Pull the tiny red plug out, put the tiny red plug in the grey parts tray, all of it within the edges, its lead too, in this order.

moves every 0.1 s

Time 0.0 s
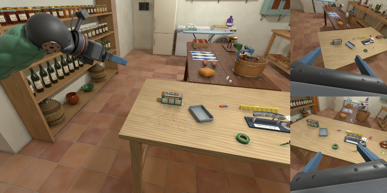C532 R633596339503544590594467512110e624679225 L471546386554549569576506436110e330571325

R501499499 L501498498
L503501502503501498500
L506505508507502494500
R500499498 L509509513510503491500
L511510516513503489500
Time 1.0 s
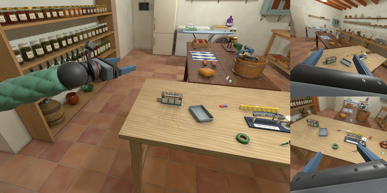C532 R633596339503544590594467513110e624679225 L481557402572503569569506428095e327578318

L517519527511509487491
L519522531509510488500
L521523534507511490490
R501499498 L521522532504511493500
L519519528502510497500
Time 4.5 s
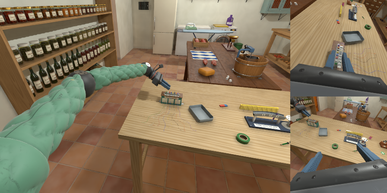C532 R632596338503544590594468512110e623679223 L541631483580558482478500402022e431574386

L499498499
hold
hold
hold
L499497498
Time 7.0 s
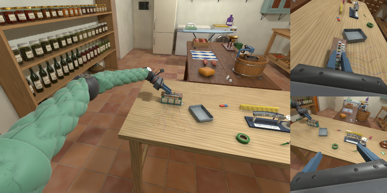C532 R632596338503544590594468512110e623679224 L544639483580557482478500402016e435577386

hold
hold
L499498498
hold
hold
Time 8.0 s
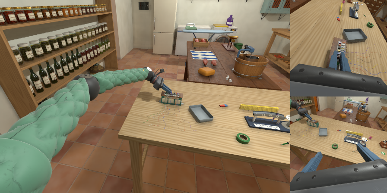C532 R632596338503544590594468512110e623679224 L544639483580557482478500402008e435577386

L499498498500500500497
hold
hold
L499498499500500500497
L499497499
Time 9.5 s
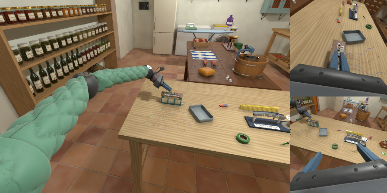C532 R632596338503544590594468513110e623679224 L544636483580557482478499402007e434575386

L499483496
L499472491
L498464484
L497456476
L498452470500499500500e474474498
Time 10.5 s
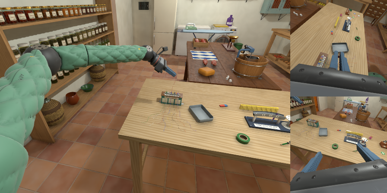C532 R632596338503544590594468513110e623679224 L544594459581559492491500400007e405547381

L505453471500491502500e489461491
L510451472499491502500e497457491
L514451474499490502500e505456492
L522454479500490502500e515456493
L530456484500490502500e527456495
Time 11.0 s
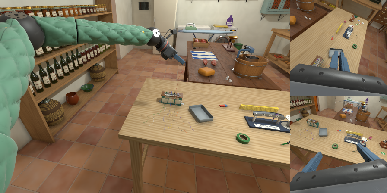C532 R632596338503544590594467513110e623679224 L552570447579561507509499400007e401522375

L539466493500491502500e541462499
L546473499500491502500
L548483501500492502500
L545488499500493501500
L539494497501494501500
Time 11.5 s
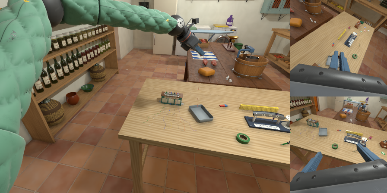C532 R632596338503544590594468512110e622679224 L575560447575564517523499403007e423504374

L532497496501495501500
L526499495
R498498499 L519502496500498500500
L513502497
L508500497
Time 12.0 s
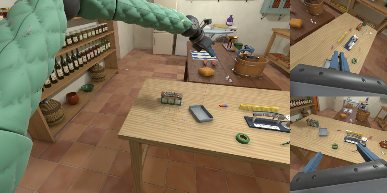C532 R632596338503544590594468512110e622679224 L587561445574564521527500404007e437499373

hold
L499499499
hold
hold
L499498499
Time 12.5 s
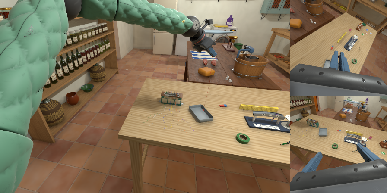C532 R632596338503544590594468512110e623679224 L588561445574564521527500404007e438499373

hold
hold
R499498499 L498499499
L498503499
L498508499
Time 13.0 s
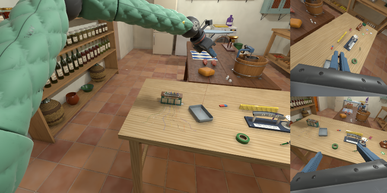C532 R632596338503544590594468513110e623679224 L588563445574564521528500404007e438499373

L499516499e508512506
L499522499
L499527500
L497529504
L496529510
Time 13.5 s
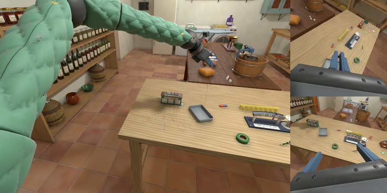C532 R632596338503544590594468512110e622679224 L588577447574564521527500404007e439504376

L495527516
L494525519
L494524519
L495527514
L497529509
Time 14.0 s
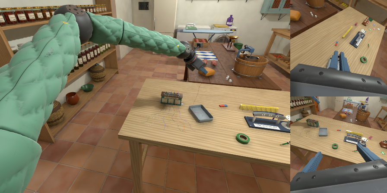C532 R632596338503544590594468512110e623679224 L586591455574564521527499404007e440518381

L498530503
L499531499
L500529491
L501527484
L503524480
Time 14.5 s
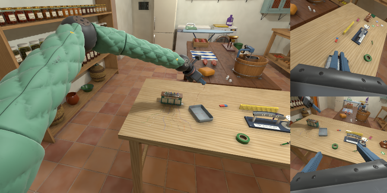C532 R632596338503544590594468512110e623679223 L586608452574564521528499404007e441525383

L503523477
L504523476
L503523478
L502527483
L501529490
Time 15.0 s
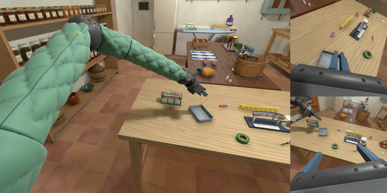C532 R632596338503544590594468512110e622679224 L589622442574564521528500404007e446524383

L500532494
L499531498
L498531502
L498530505
L498528508
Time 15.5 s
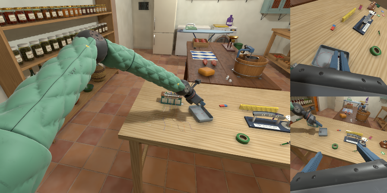C532 R632596338503544590594468512110e622679224 L589639443574564521527499404007e449536385

L499527509
L501524509
L501522506
L501518502
L501514500
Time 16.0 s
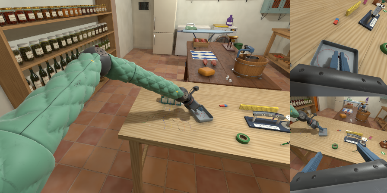C532 R632596338503544590594468513110e622679224 L590652447574564521527499404007e450550387

L502511499
L501509499
L500507499
L499504500
hold
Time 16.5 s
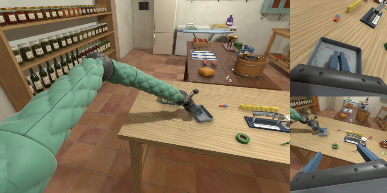C532 R632596338503544590594468512110e622679224 L590657447574564521528500404007e451555387

hold
hold
L500498498500500500515
hold
hold
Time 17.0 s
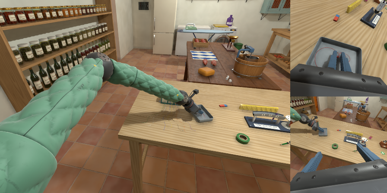C532 R632596338503544590594468512110e622679224 L590657447574564521528499404022e451555387

hold
hold
hold
L498496499
L497492498
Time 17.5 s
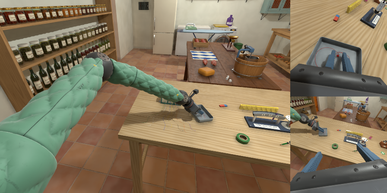C532 R632596338503544590594468512110e622679224 L590656447574564521528499404022e451555387

L496485498
L494477498
L490469497500500500511e493484499
L486462495
L481458493500500500528
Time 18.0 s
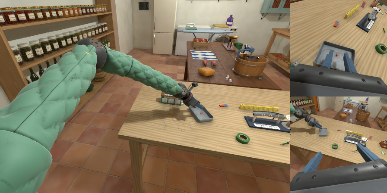C532 R632596338503544590594468512110e623679224 L585642446574564521528499404043e447543386

L476458492
L474462493500500500512
L477467493
L482475494500500500504
L489483496
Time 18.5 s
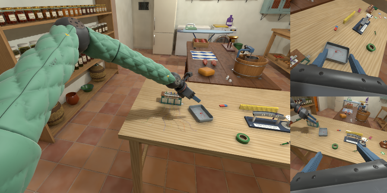C532 R632596338503544590594468513110e623679224 L575625443574564521528500404066e435526383

L494490497
L497495498
hold
L499498499
hold
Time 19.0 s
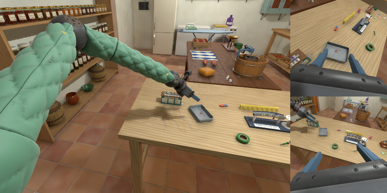C532 R632596338503544590594468513110e623679224 L574624442574564521528500404066e433524382

hold
hold
hold
hold
hold
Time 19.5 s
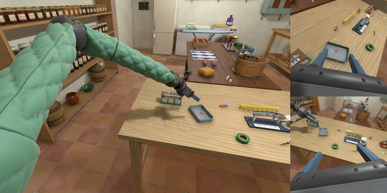C532 R632596338503544590594468513110e623679224 L574624442574564521528500404066e433525383

hold
hold
hold
hold
hold
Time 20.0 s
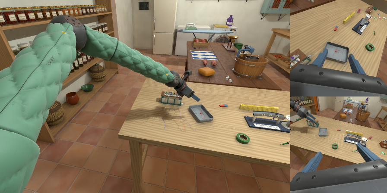C532 R632596338503544590594468513110e623679224 L574624442574564521528500404066e433525383

hold
hold
hold
hold
hold
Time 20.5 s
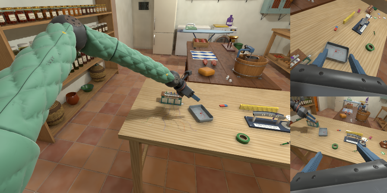C532 R632596338503544590594468513110e623679224 L574624442574564521528500404066e433525383

done
